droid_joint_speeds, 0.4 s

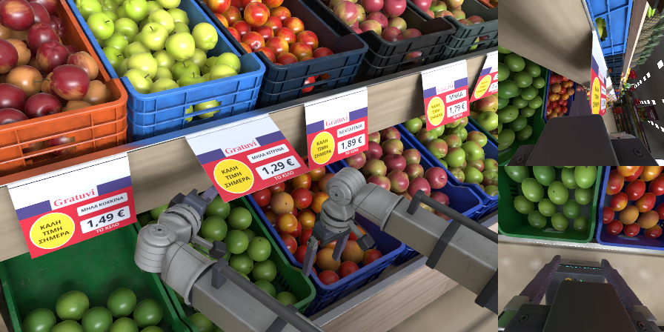R joints -16 73 73 0 -90 16, 575 -17 669, 0 0 -100, 0 -100 0, 80. L joints 20 83 106 75 -75 -11, 738 180 847, 56 -79 -25, -7 -35 93, 0. Torso joints 418. Camera 169 536 1462, 62 -47 -63, -54 -84 10

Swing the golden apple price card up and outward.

[0.00, 0.000, 0.000, 0.00, 0.00, 0.00, 0.00, 0.04, -0.007, -0.007, -0.22, -0.06, 0.06, 0.50, 0.000]
